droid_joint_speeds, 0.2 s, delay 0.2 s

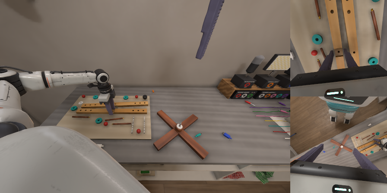R joints 149 2 -110 63 149 -105 59, 372 8 474, 0 0 -100, 0 100 0, 128. L joints 80 87 -95 102 86 -76 -39, 369 491 32, -1 1 -100, 82 57 0, 44. Torso joints 351. Base. Head 36 40. Camera 139 49 529, 62 44 -64, 58 -81 0

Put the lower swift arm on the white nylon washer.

[0.00, 0.00, 0.00, 0.00, 0.00, 0.00, 0.00, 0.00, 0.00, 0.00, 0.00, 0.00, 0.00, 0.01, 0.00, 0.97, 0.000, 0.000, 0.000, 0.00, 0.00, 0.00]
